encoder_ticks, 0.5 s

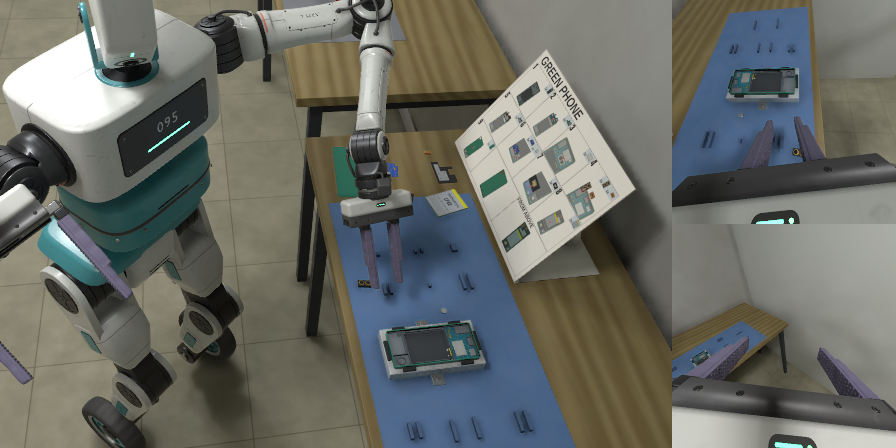R joints 7 85 57 133 -91 95 53, 387 -386 425, 87 -4 -48, -15 -97 -19, 128. L joints 104 54 -120 115 -116 36 40, 538 153 68, 51 -37 -77, -59 -81 0, 38. Torso joints 371. Base. Camera 814 -580 1102, -32 57 -75, 82 57 9
2124,3020,2701,3564,1007,3133,2652,128,3230,2657,685,3355,733,2453,2500,38,371,0,0,2048

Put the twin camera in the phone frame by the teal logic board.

2123,3017,2701,3567,1005,3134,2652,128,3215,2718,663,3350,968,2390,2084,38,372,0,0,2048
